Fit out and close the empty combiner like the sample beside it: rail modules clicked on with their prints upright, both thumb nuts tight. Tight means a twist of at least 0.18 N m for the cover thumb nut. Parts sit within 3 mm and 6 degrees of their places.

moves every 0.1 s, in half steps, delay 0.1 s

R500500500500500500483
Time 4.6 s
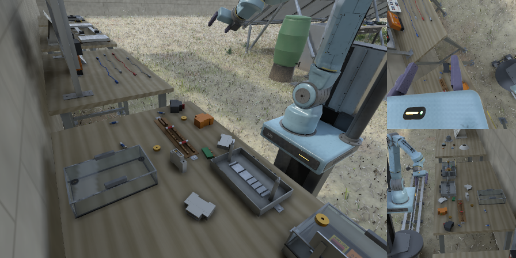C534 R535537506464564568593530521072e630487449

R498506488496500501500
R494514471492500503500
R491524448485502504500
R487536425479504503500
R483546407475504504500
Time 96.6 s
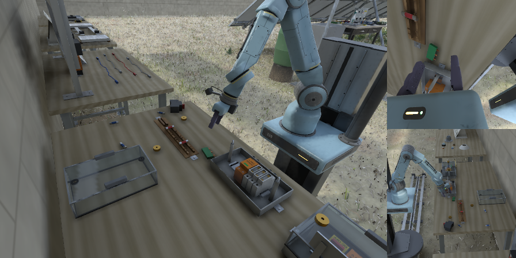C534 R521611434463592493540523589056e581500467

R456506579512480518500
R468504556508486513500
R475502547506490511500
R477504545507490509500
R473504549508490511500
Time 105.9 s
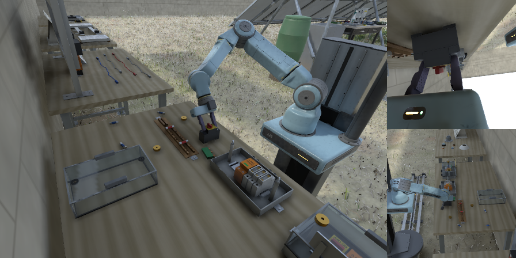C534 R525618430536575444585498552044e556541512

hold
hold
hold
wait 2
R498500500500500500510
hold
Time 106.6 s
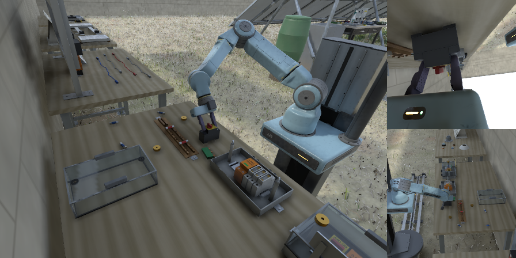C534 R525618430536575444585498552045e556541512

hold
hold
R502500500504500503500
R504500501509500505500
R504500501519500511500
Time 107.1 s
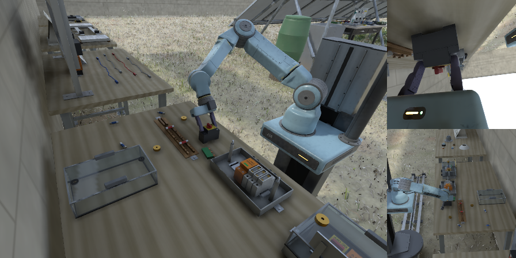C534 R526618430533579448585498552055e557539510

R502502500530500518500
R502502498539498524500
R502502498543498526500
R500502498543500526500
R500502500541500526500
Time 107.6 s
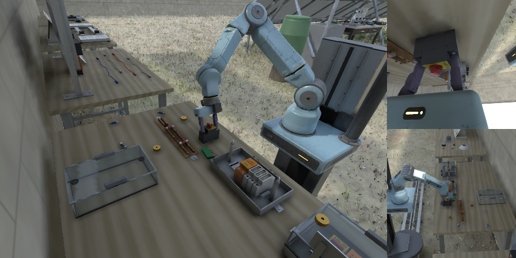C534 R526619430516596477585499552054e562520490

R498500498537498524500
R498500498530498518500
R498500498520500513483
hold
hold
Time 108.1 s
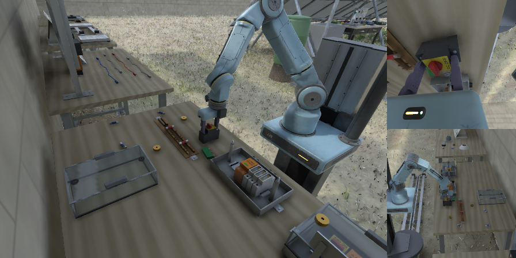C534 R526619429501600500585500552045e566511473

R500500502
hold
hold
hold
R500500500500500500490
hold
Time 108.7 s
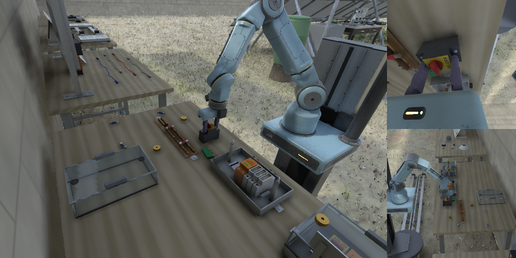C534 R525619430501600500585500552044e566511473

hold
hold
hold
R500490500
R500478500
R503456494
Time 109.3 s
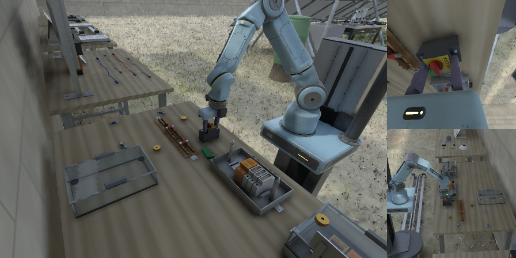C534 R526617430501600500585499552044e567510473

R506436489
R512410475
R517390464502500500500
R521384453e561460481
R524390447
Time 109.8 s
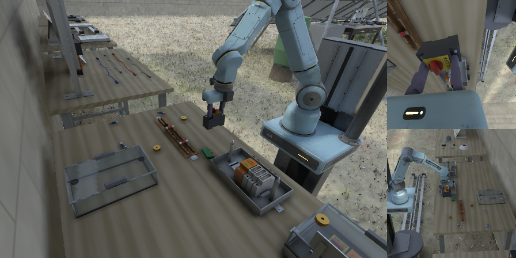C534 R530589420501600500585500553044e581500470

R532404432
R543428413
R547464400
R550500394498500502500
R546546406
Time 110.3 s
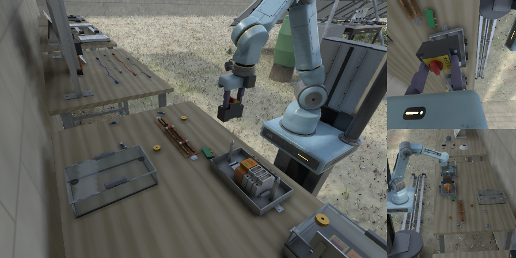C534 R541578398500600499585500553044e587497460

R537582427
R523604453e436538464
R514606472498500500500
R508598487
R503578494
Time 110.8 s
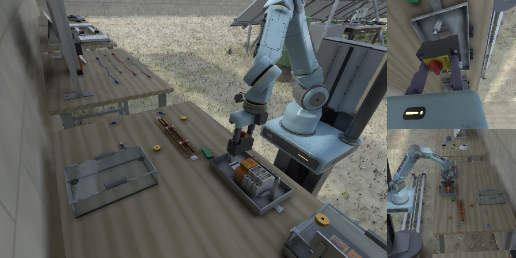C534 R547603386500600499585500552044e573506450

R502560498
R500542500
R500520502
R500506502
hold
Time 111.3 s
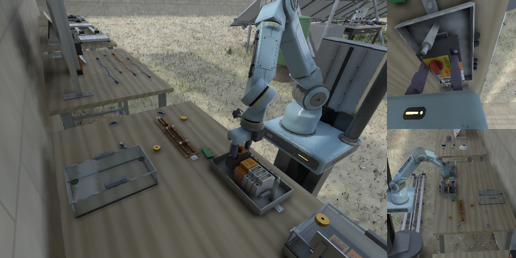C534 R547613386500600499585500552044e568509446

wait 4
R500500498
R503502494
R505506493498500500500
R505506493
R503506492
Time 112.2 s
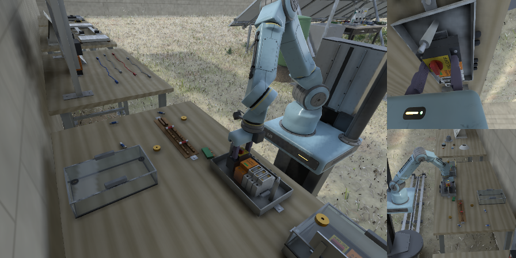C534 R548614385500600498585501552044e568510445

R503508494
R502510498
R500510500
R500510500
R500508500
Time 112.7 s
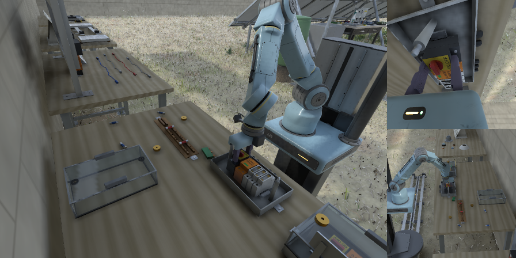C534 R549617384500600498585501552044e566511444

hold
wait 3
R500504500500500498500
R500508500
R502514500
R502518500503500496500
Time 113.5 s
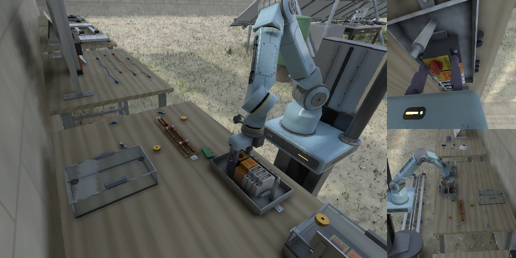C534 R549617384500600498585501552044e566511443

R502520500
R502524500
R502530502501498494500
R502532502503498492500
hold
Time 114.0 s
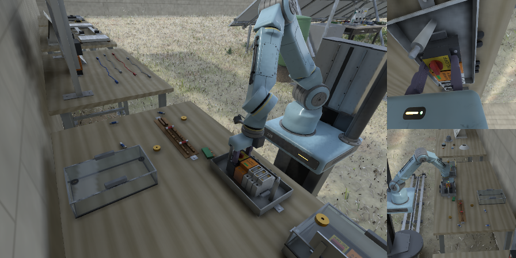C534 R549617384500600499585501552044e566512443

hold
R502522502501500494500
R502514502501500496500
R502504502500500498500
R502496502498500500500
hold
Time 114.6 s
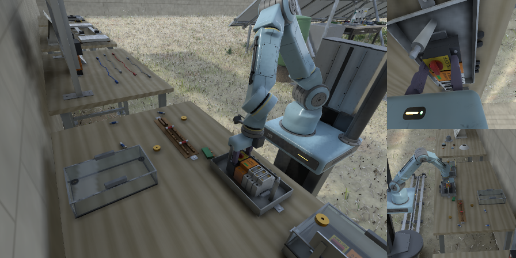C534 R549617384500600499585500552044e567512443

hold
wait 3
R500498500500500500500
hold
hold
hold
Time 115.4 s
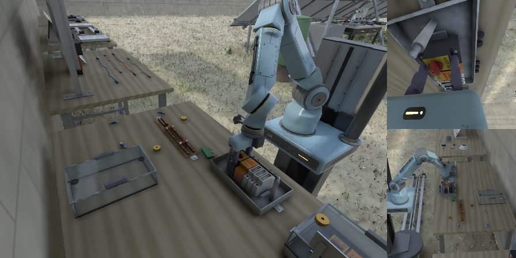C534 R548617384500600499585500552044e566512443

R500500502500500500510
R500500500500500500509
R500500500
hold
R500500500
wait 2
R504492503
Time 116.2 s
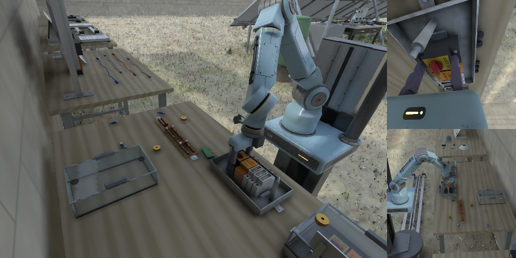C534 R549617384500600499585500552053e566512443

R506482503498500500500
R504468503
R499456504500500500495
R488450512500502502500
R474450525495506505500
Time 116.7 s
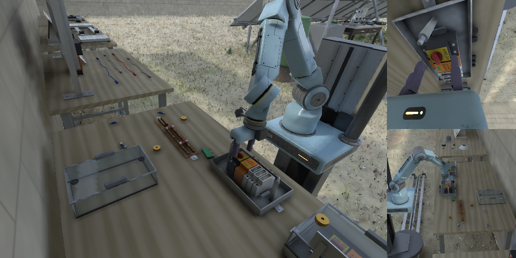C534 R548606386499600498586502551053e572507448

R448456551492514511500
R429462574492522515500
R416474589494524513500
R413484595496526512500
R411494594497526508500
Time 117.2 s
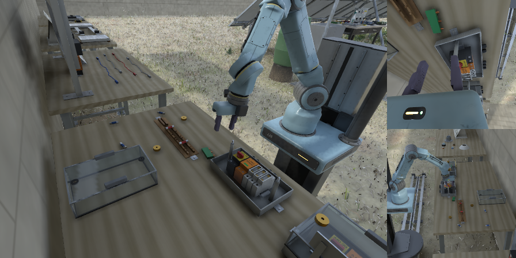C534 R529599405488599493593514534048e578501461

R413498595499526508500e487510547
R411502596499526508500e481516544
R413504596499526506500
R411506598497526506500
R411510598497526504500
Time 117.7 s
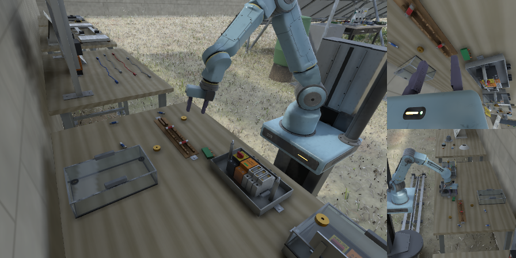C534 R505599431481598495597520511048e573506472

R413518596498526500500
R415528595498524498500
R418538593499524494500
R422544590500524488500
R429554583498522484500e435578533
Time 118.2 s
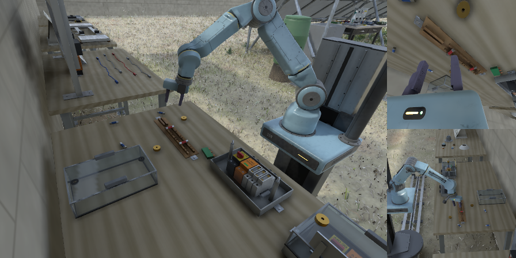C534 R483607456485599498598515488048e559519481

R436558576498520484500e435584529
R449550561500516484500e445578516
R456544550502514486500
R469532536501510490500
R478522527501506494500
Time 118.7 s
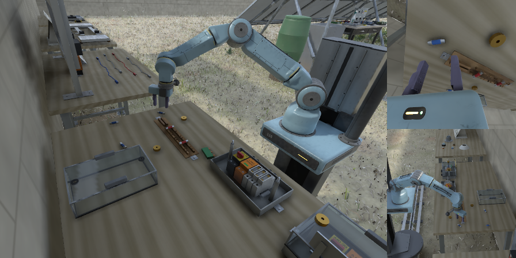C534 R469620472498600499596501473048e545539486

R488512514
hold
hold
hold
hold
hold
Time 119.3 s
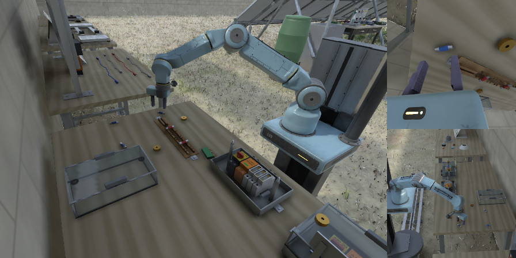C534 R468621473499600499596500472048e544542486

hold
R504516501502504498500
R508530501502506498500
R506534501
R504526501500504500500
R502520500
